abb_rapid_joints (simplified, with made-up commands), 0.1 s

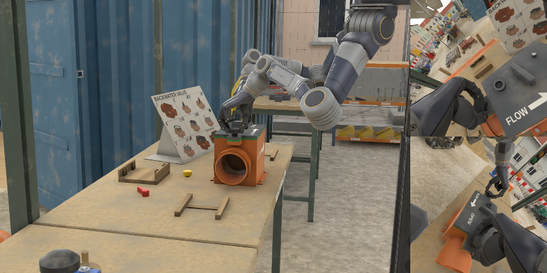R joints 43 48 -64 81 76 -85 -61, 485 -130 205, 0 0 -100, 7 100 0, 29, tips 14 24 124, 24 66 126, 6 69 126, -10 40 62, -21 40 56. L joints 46 45 -85 105 19 -80 47, 493 123 203, -1 1 -100, -100 5 1, 29, tips 16 -23 124, 24 -67 125, 6 -69 125, -10 -40 62, -21 -40 56. Torso joints 770. Base. Camera 212 1779 544, 22 -95 -21, -97 -23 0
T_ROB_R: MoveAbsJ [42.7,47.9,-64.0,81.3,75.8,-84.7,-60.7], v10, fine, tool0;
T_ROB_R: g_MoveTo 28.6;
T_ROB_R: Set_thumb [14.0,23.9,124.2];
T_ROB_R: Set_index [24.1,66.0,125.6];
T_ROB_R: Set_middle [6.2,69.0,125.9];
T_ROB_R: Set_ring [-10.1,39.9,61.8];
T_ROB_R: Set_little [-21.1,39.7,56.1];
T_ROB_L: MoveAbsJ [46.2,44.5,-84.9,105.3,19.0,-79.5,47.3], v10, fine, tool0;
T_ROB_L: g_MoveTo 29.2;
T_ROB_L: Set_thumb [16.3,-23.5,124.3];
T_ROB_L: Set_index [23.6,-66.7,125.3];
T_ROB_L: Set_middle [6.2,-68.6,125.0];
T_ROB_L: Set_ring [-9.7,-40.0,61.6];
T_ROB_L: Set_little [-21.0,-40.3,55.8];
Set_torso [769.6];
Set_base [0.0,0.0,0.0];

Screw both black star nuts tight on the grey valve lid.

T_ROB_R: MoveAbsJ [49.7,39.4,-65.8,94.0,58.7,-77.5,-34.5], v600, fine, tool0;
T_ROB_R: g_MoveTo 13.6;
T_ROB_R: Set_thumb [16.8,38.8,121.1];
T_ROB_R: Set_index [22.2,57.0,122.6];
T_ROB_R: Set_middle [5.7,58.3,122.4];
T_ROB_R: Set_ring [-10.1,39.9,58.8];
T_ROB_R: Set_little [-21.1,39.7,54.1];
T_ROB_L: MoveAbsJ [53.4,50.6,-87.3,102.3,41.0,-64.5,17.8], v300, fine, tool0;
T_ROB_L: g_MoveTo 14.4;
T_ROB_L: Set_thumb [15.3,-38.4,120.3];
T_ROB_L: Set_index [22.7,-59.7,123.1];
T_ROB_L: Set_middle [6.2,-61.6,123.0];
T_ROB_L: Set_ring [-9.7,-40.1,59.5];
T_ROB_L: Set_little [-21.0,-40.3,54.3];
